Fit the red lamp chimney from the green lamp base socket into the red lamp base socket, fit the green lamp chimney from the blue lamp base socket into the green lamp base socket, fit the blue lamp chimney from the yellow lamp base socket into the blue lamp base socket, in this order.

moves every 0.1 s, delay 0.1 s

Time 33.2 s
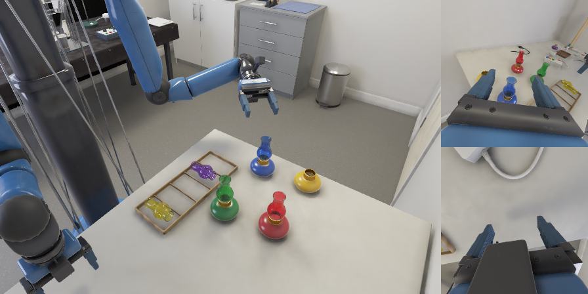C539 R420652323500600500435500424094e368616380 L533613434518526405402500481079e447615471

hold
hold
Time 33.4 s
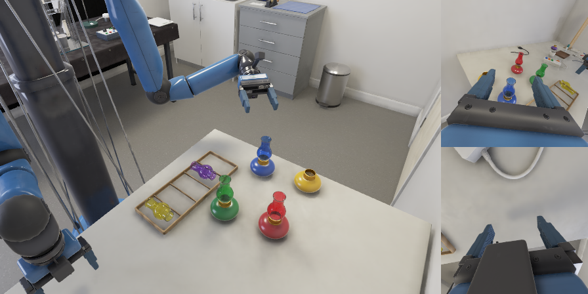C539 R420652323500600500435500424094e368616380 L533611435518526405402500482079e448615471

hold
hold
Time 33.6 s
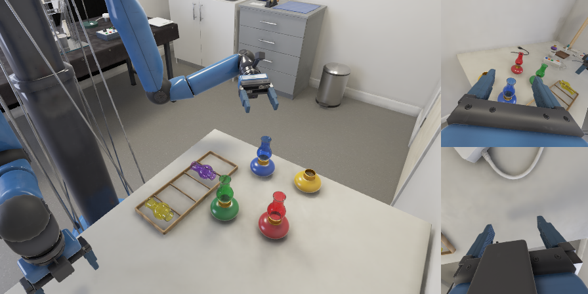C539 R420652323500600500435500424094e368616380 L533611435518525405402500482079e448615471

hold
hold
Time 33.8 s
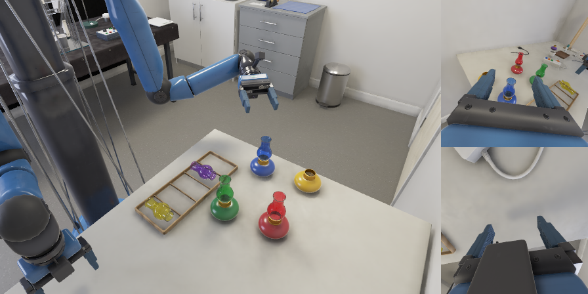C539 R420652323500600500435500424094e368616380 L533611435518525405402500482079e448615471

hold
hold
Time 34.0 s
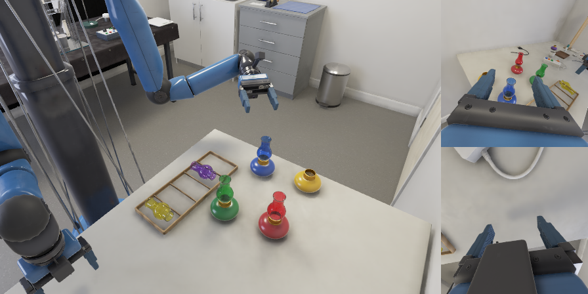C539 R420652323500600500435500424094e368616380 L533611435518525405402500482079e448615471

hold
